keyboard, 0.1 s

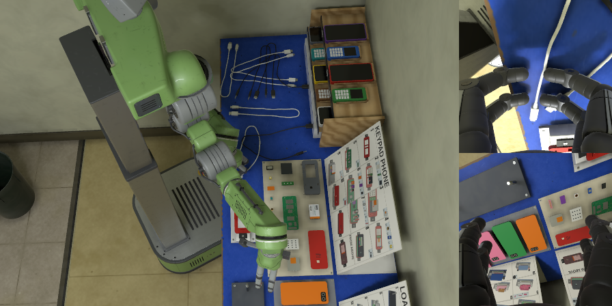R 25 1521 428, 0 100 0, 29 0 96, 126, tips 18 -74 147, 18 74 147, -18 74 147, -18 -74 147. L -104 1726 832, 0 100 -1, 99 0 -12, 17, tips 19 16 131, 18 -16 131, -18 -16 130, -18 13 129. Base. Camera 2527, -6 88 46, 100 6 0

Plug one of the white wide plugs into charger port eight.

L> x1 thumb 0 -1 0 middle 0 1 -1 ring 0 1 0
